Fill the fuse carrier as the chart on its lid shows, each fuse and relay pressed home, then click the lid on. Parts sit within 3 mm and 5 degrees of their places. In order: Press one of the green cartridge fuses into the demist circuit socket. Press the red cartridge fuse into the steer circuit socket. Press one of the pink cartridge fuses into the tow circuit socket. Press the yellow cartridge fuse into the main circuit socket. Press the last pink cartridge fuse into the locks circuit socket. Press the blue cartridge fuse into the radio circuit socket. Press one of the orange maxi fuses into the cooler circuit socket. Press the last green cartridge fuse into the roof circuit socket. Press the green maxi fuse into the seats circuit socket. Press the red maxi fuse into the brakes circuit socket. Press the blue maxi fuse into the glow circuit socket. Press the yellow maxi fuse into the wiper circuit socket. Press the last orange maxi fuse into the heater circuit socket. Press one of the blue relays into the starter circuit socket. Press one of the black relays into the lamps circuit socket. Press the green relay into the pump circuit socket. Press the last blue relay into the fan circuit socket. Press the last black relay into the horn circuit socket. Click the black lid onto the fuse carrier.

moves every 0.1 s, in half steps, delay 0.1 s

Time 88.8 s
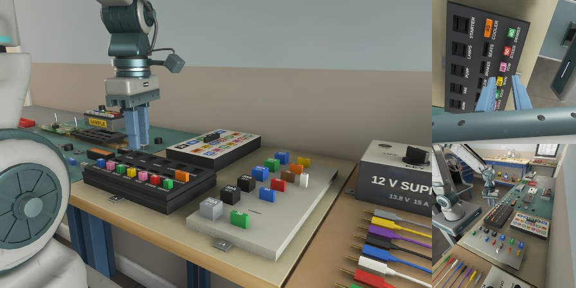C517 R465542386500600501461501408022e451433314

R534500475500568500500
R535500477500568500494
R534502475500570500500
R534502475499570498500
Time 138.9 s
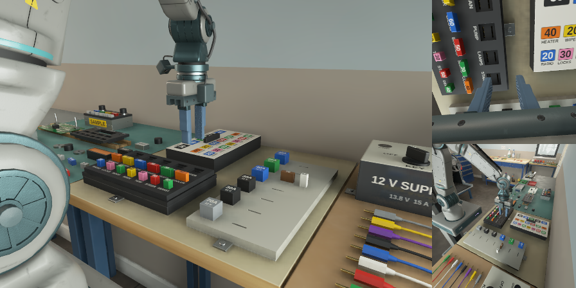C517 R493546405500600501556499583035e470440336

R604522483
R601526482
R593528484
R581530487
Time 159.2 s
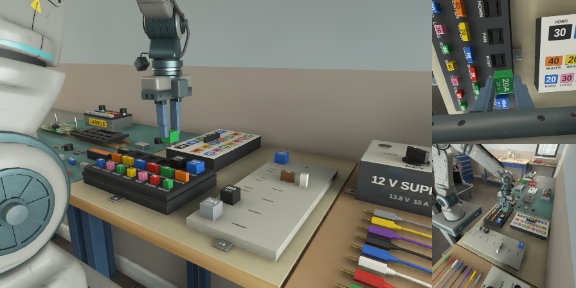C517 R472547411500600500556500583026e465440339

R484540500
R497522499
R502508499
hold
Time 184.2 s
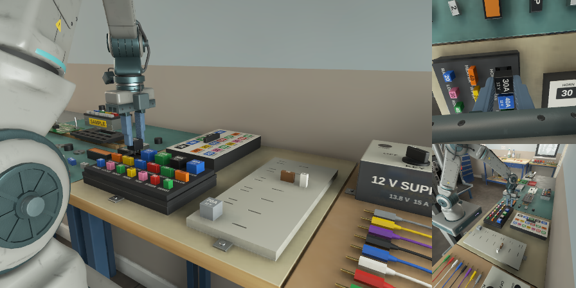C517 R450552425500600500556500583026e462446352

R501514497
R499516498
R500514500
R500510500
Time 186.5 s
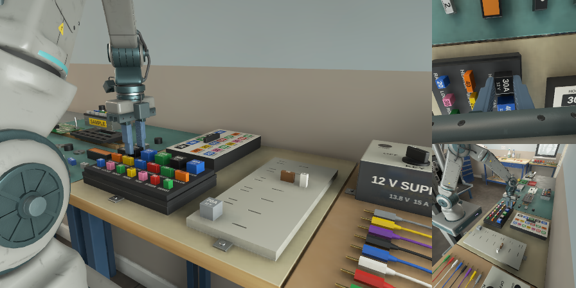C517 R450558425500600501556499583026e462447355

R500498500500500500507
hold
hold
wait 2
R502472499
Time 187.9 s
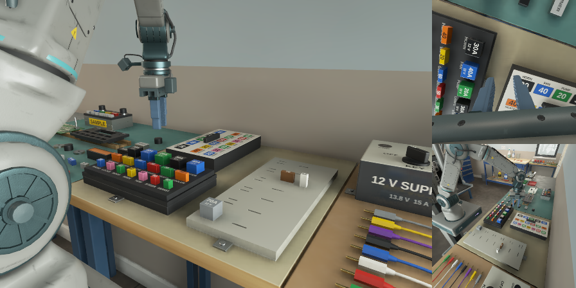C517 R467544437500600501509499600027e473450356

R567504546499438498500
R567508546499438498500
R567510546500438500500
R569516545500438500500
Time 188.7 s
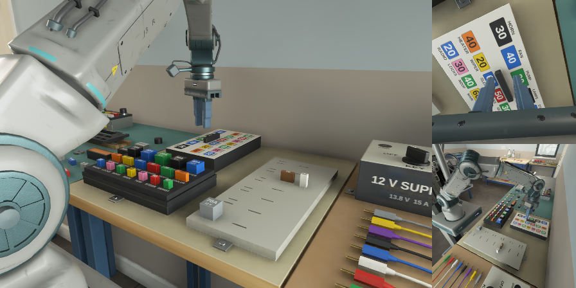C517 R494550454500600500430500571027e491469369

R525526518499460498500
R510516508499476498500
R504508502500488500500
hold
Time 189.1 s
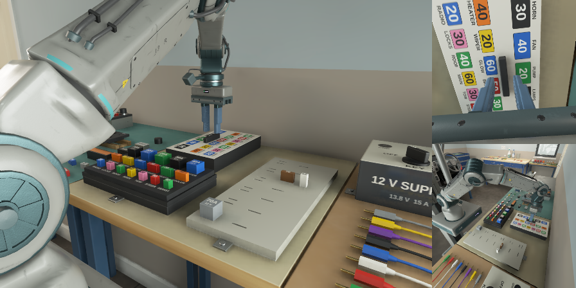C517 R497553457501600500417501556027e493474372

hold
hold
hold
R500514500
R498528501
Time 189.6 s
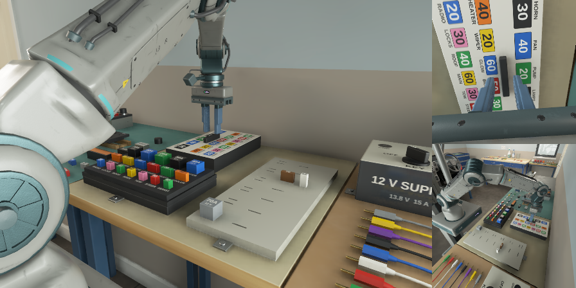C517 R497554457501600500417500556027e493474372

R498532501
R498520501
R500510500
hold
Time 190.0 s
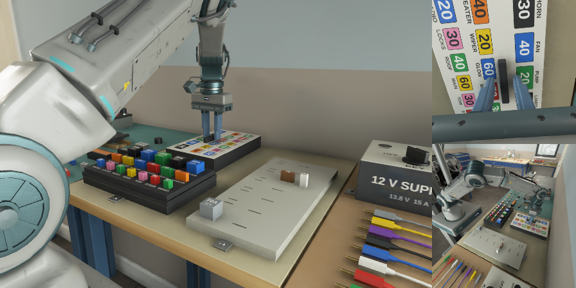C517 R497559457501600500417500556027e494476373

hold
hold
R500498500500500500472
R500500500
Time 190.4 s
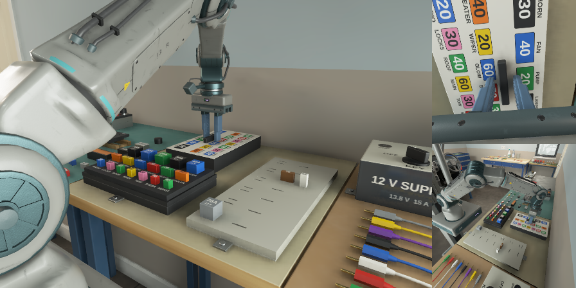C517 R497559457501600500417500556026e494476373

hold
hold
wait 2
R499472498
R496442493500504500500
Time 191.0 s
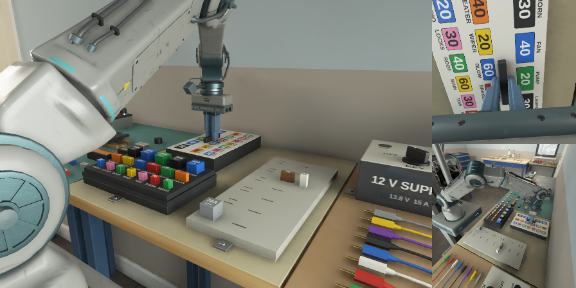C517 R497558457500600500417500556011e494475373

R489418481502516499500
R481418467500532500500
R473428454500546500500
R466440443500556500500e473436446
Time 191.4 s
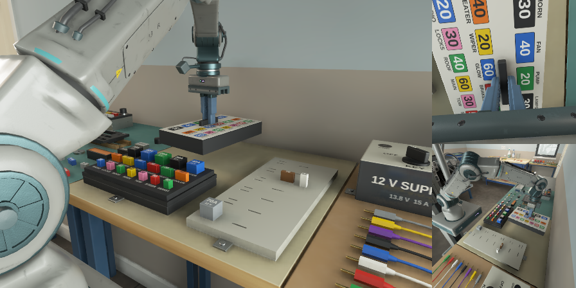C517 R493542451501600501430500571011e489464365

R460452433500560500500
R458460429498560501500
R456470426498560501500
R455478424500562500500
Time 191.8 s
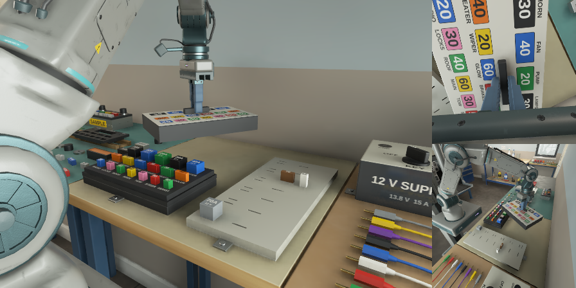C517 R485535438500600500465500594011e482452353

R454484423500562500500
R454492423498560501500
R454502423498560501500
R454510423498562501500
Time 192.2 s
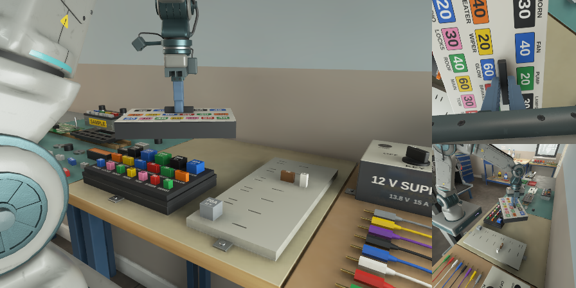C517 R476533422500600500507500600011e471442341

R455520424500562500500
R459532431500560500500
R466548443498552501500
R475556457498542501500
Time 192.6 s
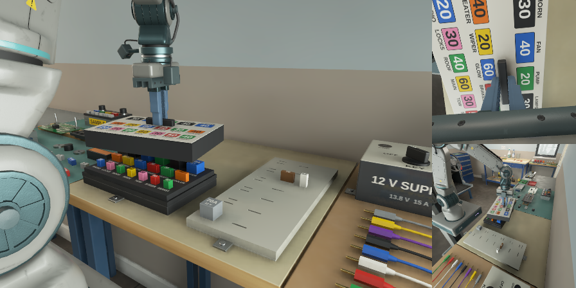C517 R468540409500600501547499588011e463438332

R485552474498524501500
R493538488
R498520497
R500508500
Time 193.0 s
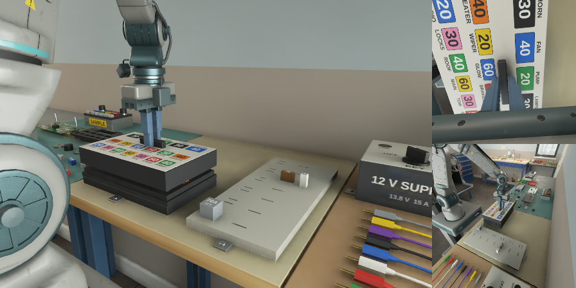C517 R465548405500600500556500583011e463438334

hold
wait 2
R500502500
R499508498
R501512497
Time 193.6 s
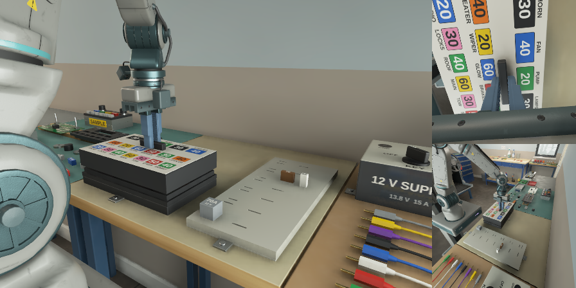C517 R465549405500600500556500583011e463438335

R502516499
R500520500e513506511
R500522500e514506512
R500520500
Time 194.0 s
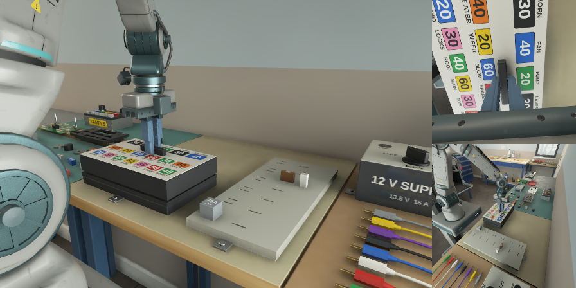C517 R465552405500600500556500583011e465439336

R500524500
R500528500
R500530500
hold
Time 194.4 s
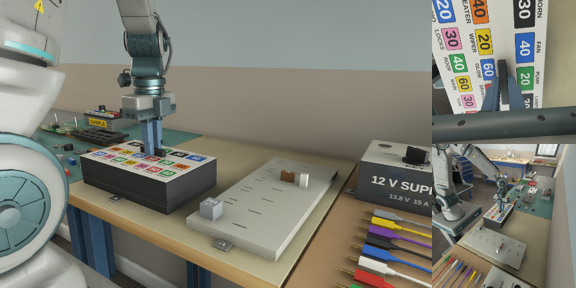C517 R465552405500600500556500583011e465439337

hold
R500516500
R500504500500500500500
R500500500
R500496500
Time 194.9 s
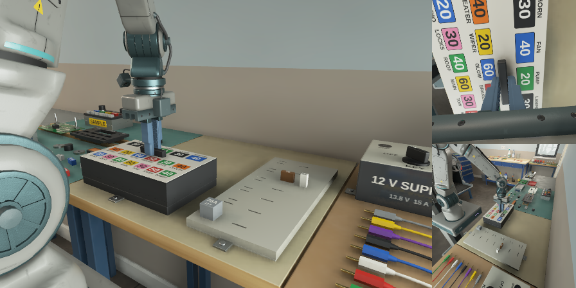C517 R465552405500600500556500583011e465439336

hold
R500494500
hold
hold
R500496500500500500529
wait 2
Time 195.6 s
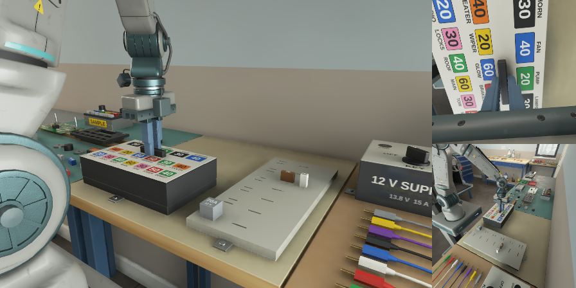C517 R466552405500600500556500583032e465439336

hold
R500490500
R499472498
R503446498
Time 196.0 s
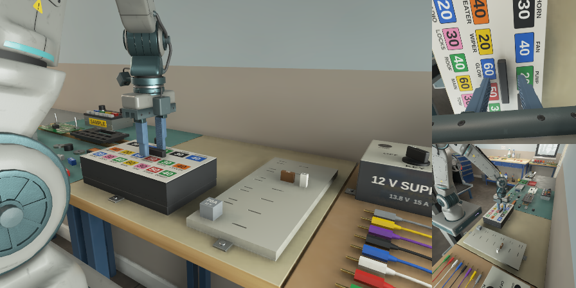C517 R465551405500600500556500583040e464438335

R511422496
R529408494
R546410491
R569422487
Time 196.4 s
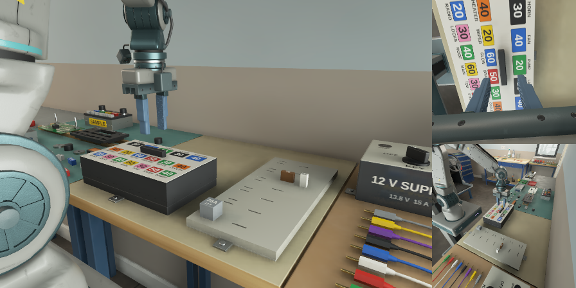C517 R469535404500600501556499583040e459436326

R586438484
R588454483
R577470485
R552484490
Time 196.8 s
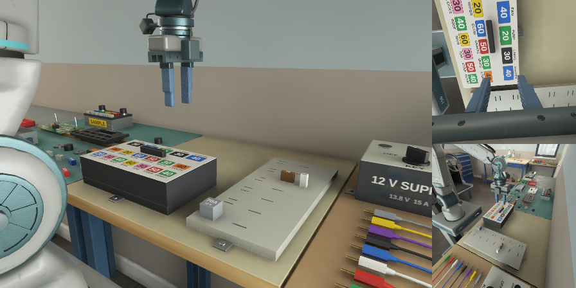C517 R485523401500600501556500583040e460435322

R525494495
R506500499
hold
hold
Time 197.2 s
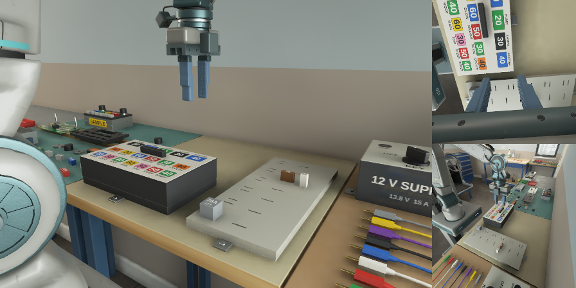C517 R490522400500600500556500583040e460435322

hold
hold
hold
hold
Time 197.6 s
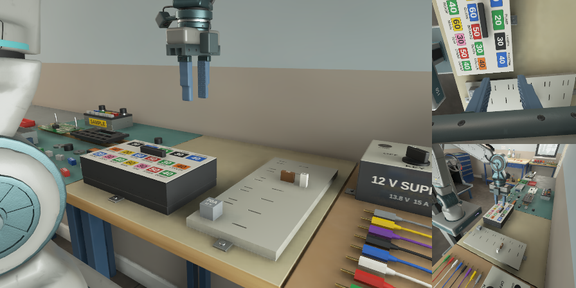C517 R490522400500600500556500583040e460435322

hold
hold
hold
hold
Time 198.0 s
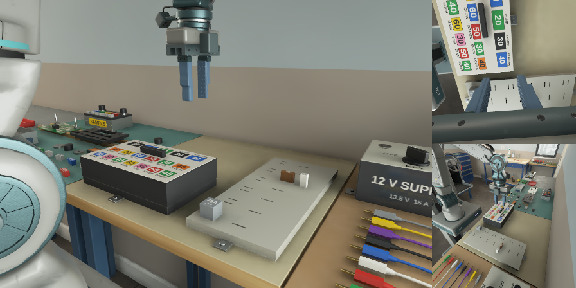C517 R490522400500600500556500583040e460435322

done
